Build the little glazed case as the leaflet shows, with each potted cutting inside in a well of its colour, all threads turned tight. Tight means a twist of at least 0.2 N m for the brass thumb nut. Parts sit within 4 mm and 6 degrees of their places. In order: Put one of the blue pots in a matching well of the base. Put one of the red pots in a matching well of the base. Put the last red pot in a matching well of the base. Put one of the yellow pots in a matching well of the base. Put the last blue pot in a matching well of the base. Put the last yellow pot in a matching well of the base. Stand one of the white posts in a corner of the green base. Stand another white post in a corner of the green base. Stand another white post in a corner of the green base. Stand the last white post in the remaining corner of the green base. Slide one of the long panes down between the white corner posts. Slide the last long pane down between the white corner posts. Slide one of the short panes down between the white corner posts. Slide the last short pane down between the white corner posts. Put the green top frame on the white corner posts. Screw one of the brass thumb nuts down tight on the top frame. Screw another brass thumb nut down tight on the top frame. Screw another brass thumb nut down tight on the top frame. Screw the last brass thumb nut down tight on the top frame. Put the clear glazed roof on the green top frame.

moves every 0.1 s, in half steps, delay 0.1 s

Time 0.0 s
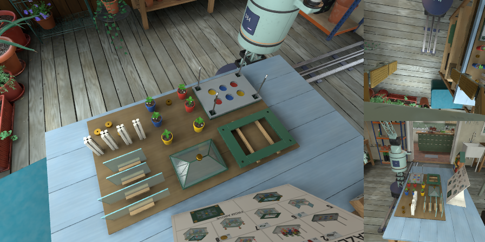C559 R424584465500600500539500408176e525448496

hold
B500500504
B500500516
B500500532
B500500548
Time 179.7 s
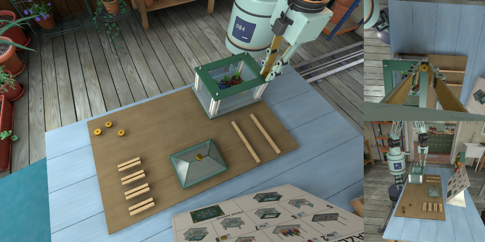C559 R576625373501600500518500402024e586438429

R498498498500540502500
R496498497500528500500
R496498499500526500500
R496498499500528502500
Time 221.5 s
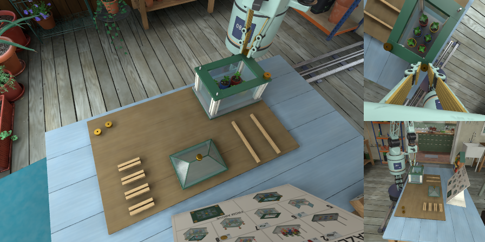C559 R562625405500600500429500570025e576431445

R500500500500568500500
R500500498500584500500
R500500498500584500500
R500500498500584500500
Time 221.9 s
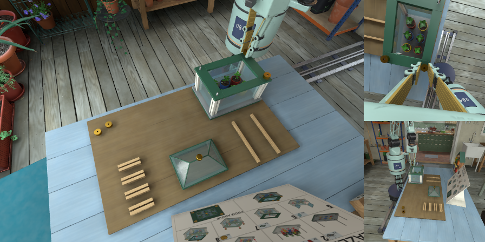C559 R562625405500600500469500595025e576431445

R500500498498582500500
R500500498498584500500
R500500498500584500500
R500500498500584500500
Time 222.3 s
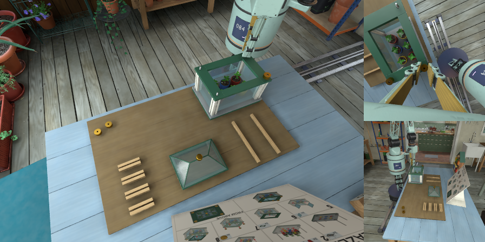C559 R562625405500600500530500596024e576431445

R500500498498584500500
R500500498498584500500
R500500498500584500500
R500500498500584500500
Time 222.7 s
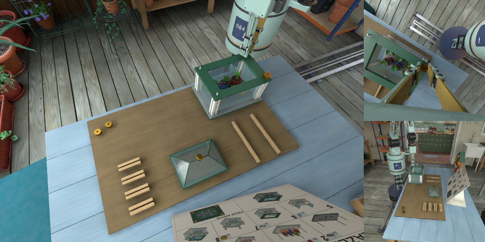C559 R562625405500600500579500561024e576431445

R500500498498584500500
R500500498498584500500
R501500496500584500500
R499498496500584500500
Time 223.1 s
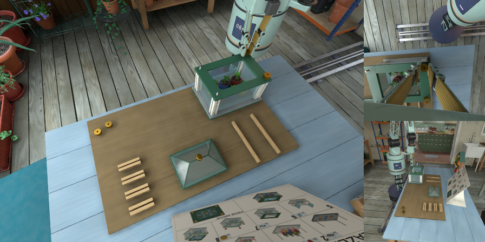C559 R562625405500600500600500503024e576431445

R498498498500584500500
R498498498498584500500
R498498498498584500500
R498498498498584502500
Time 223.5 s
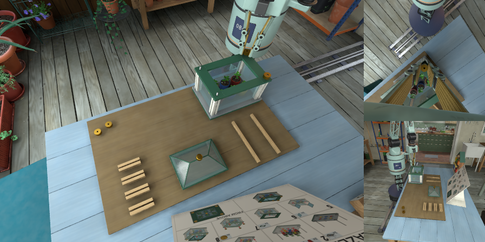C559 R563626405500600500583500445024e576431445

R498498498500584500500
R498498498500584500500
R498498498500584500500
R498498498500584502500
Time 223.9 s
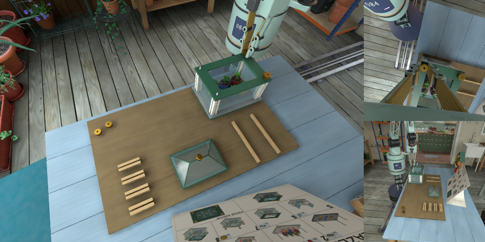C559 R563626405501600501535500406024e576431445

R498498498500584502500
R498498500500584500500
R498498500500584500500
R498498500500584500500
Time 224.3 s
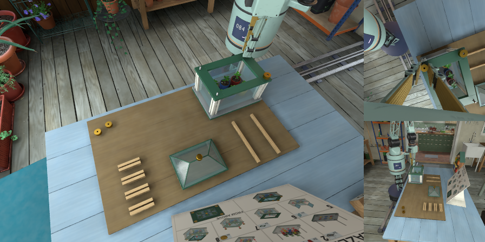C559 R563626405501600500474500403024e576431445

R498498500500584502500
R498498500500584502500
R498498500500584500500
R498498500500584500500
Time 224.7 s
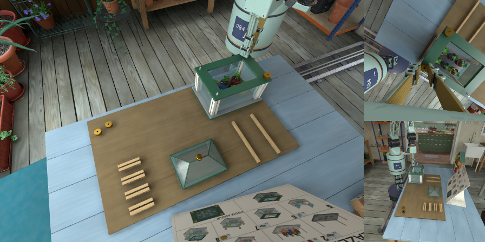C559 R563626405500600500423500436024e576431445

R498498500500584500500
R500498500500584500500
R500498500500584500510
R500498500500542502500
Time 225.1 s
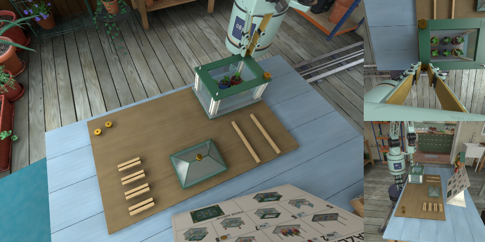C559 R562626405500600500400500493024e576431445

R500498500500476500500
R500500500500430500500
R498500500500416500500
R500500500500416500500
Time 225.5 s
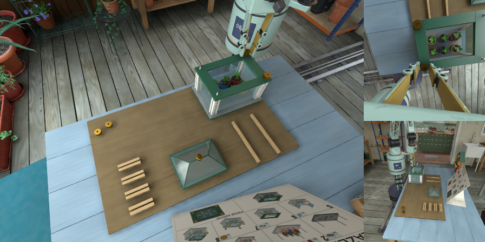C559 R562625405500600500404500473034e576431445

R500500500500416500500
R500500500500418500500
R500500500500418500500
R500500502500416500500
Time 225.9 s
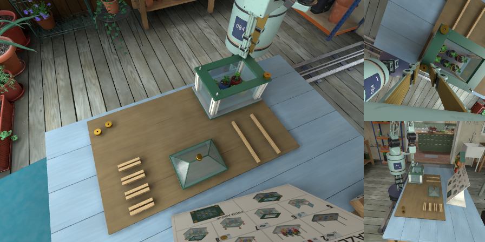C559 R562625405500600500437500423034e576431445

R500500500500416500500
R500500500500416500500
R500500500500418500500
R500500500500418500500
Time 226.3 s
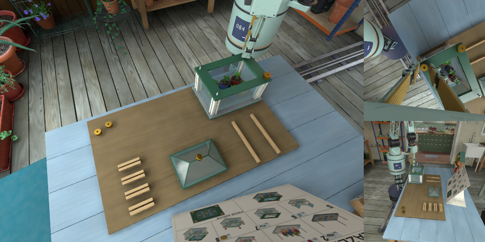C559 R562625405500600500493500400034e576431445

R500500500500416500500
R500500500500416502500
R500500500500418502500
R500500500500418500500
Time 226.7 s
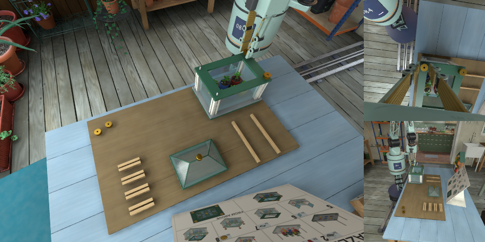C559 R562625405500600500552500415034e576431445

R500500500500416500500
R500500500502416500500
R502500500500418500500
R500500500500418500500
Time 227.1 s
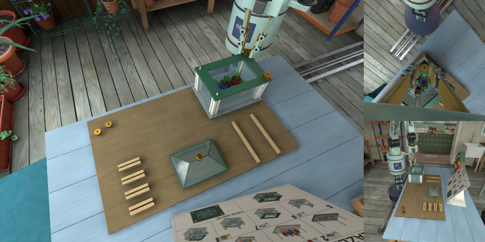C559 R562625405500600500592500460034e576431445

R500500500500416500500
R500500500500416500500
R500500500500418500500
R500500500500418500500
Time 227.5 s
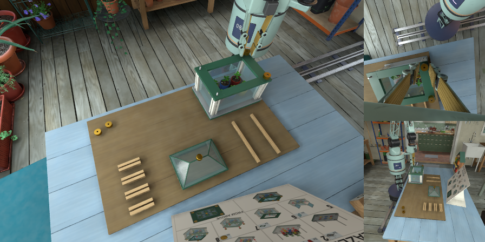C559 R562625405500600500598500520034e576431445

R500500500500418500500
R500500500500418500500
R500500500500416500500
R500500500500416500500
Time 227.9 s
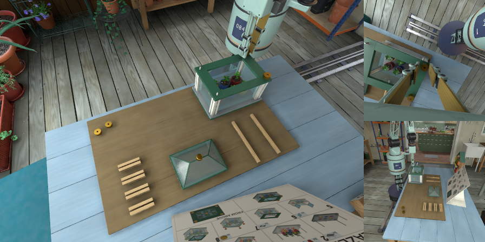C559 R562625405500600500569500572034e576431445

R498500500500416500500
R500500500500418500500
R500500500500418500500
R500500500500418500500
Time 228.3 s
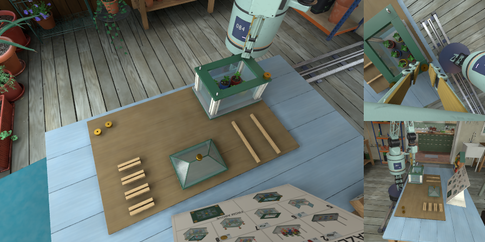C559 R562625405500600500514500599034e576431445

R500500500500416500500
R500500500500418500500
R500500500500418500500
R500500500500416500500
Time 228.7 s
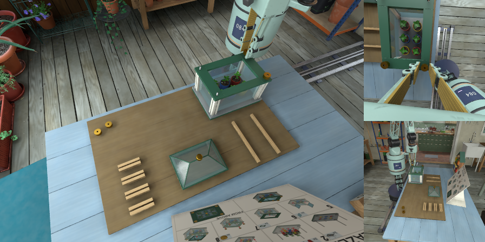C559 R562625405500600500455500589034e576431445

R500500500500418500500
R500500500500444500500
hold
hold
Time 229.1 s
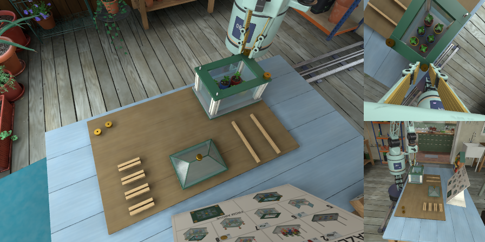C559 R562625405500600500418500558034e576431445

hold
R500500500500534500486
R500500500500568500500
R500500500500584500500
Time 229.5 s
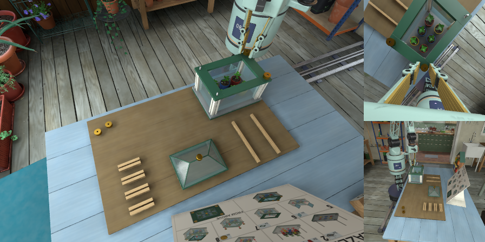C559 R562625405500600500429500570034e576431445

R500500500500584500500
R500500500500582500500
R500500500500582500500
R500500500500584500494
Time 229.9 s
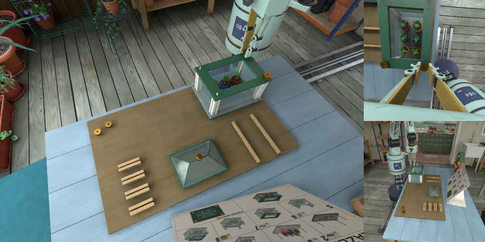C559 R562625405500600500482500598025e576431445

R500500498500584502500
R500500498500584500500
R500500498500584500500
R498500500498584500500
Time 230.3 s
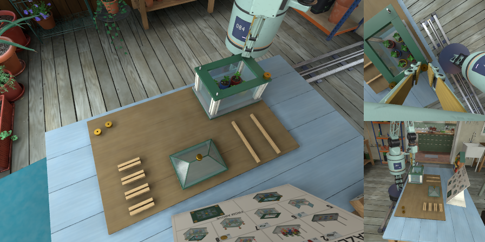C559 R563625405500600500543500590024e576431445

R500500500500582500500
R498500500500582500500
R500500500500584500500
R500500500500584500500
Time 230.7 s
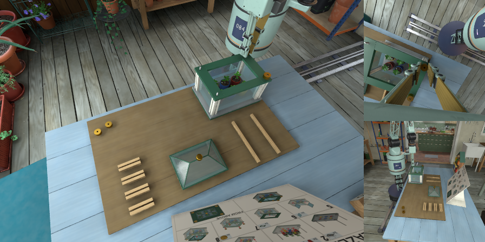C559 R563625405500600500587500550024e576431445

R500500500500584500500
R500500500500582500500
R500500500500582500500
R500500500500584500500
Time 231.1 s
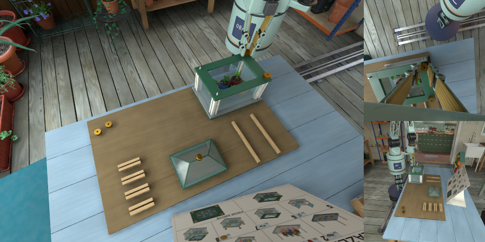C559 R562625405500600500600500490024e576431445

R500500500500584500500
R500500500500582500500
R500500500500582500500
R500500500500584500500
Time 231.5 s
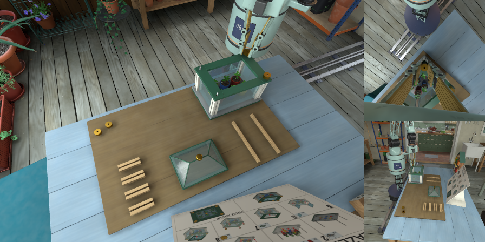C559 R562625405500600500576500435024e576431445

R500500500500584500500
R500500500500584500500
R500500500500584500500
R500500500500582500500
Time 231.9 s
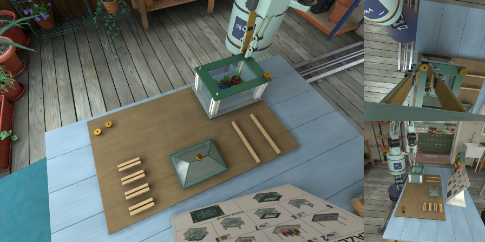C559 R562625405500600500524501403024e576431445

R500500500498582500500
R500500498498584500500
R500500498500584500500
R500498498500582500500
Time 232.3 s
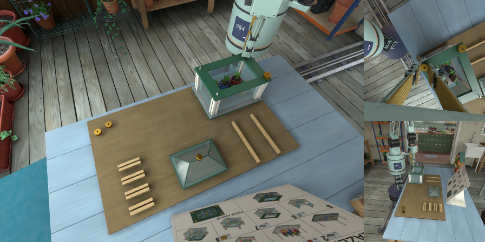C559 R562626405500600500463500407024e576431445

R500498498498582500500
R500498498498584500500
R500498498500584500500
R500498498500584500500
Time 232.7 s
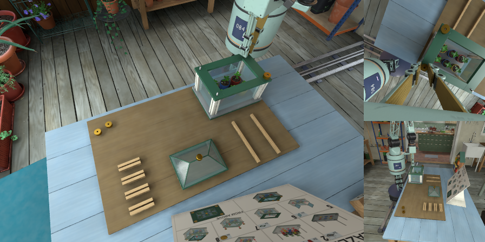C559 R562626405500600500417500445024e576431445

R500498498500582500500
R500498498498582500500
R500498498500564502510
R500498498498502500500
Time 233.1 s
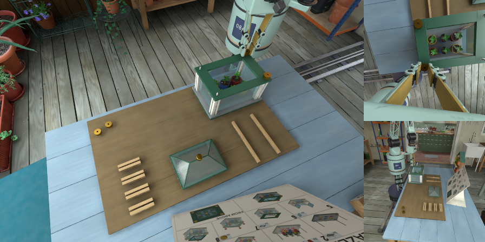C559 R562626405500600500400500502024e576431445

R500498498500444500500
R498500502500418500500
R500502500500416500500
R500500500500416500500
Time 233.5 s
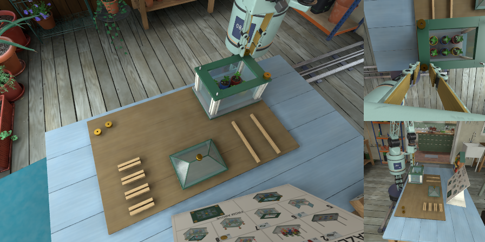C559 R562625405500600500406500465034e576431445

R500500500500416500500
R500500500500416500500
R500500500500418500500
R500500500500418500500
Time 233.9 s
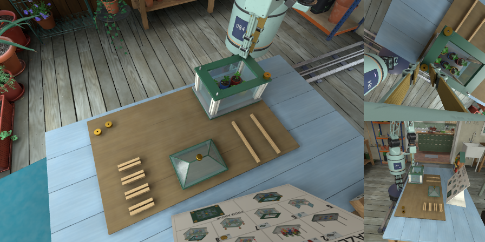C559 R562625405500600500444500417034e576431445

R500500500500418500500
R500500500500416500500
R500500500500416500500
R500500500500418500500
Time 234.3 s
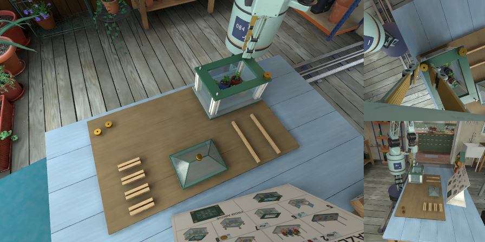C559 R562625405500600500502500400034e576431445

R500500500500418500500
R500500500500418500500
R500500500500418500500
R500500500500416500500
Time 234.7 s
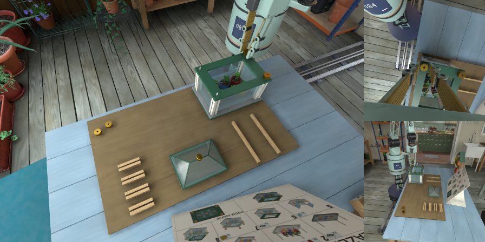C559 R562625405500600500559500419034e576431445

R500500500500416500500
R500500500500416500500
R500500500500418500500
R500500500500418500500
